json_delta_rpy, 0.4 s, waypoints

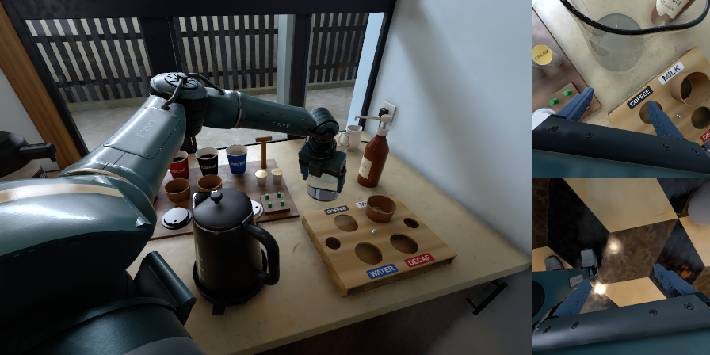R 91 -360 488, 0 -1 -100, 2 -100 1, 110. L 611 340 987, 32 5 -95, 18 -98 1, 94. Base. Head 44 37. Camera 92 60 1421, 58 56 -60, 69 -72 0

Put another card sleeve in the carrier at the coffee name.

{"right": {"position": {"x": -0.3, "y": 0.1, "z": -0.2}}, "left": {"position": {"x": -74.2, "y": 137.4, "z": -4.9}, "rotation": {"roll": -0.4, "pitch": 1.3, "yaw": 7.0}}, "base": {"forward": 0.0, "left": -0.2, "turn_left": 0.0}}
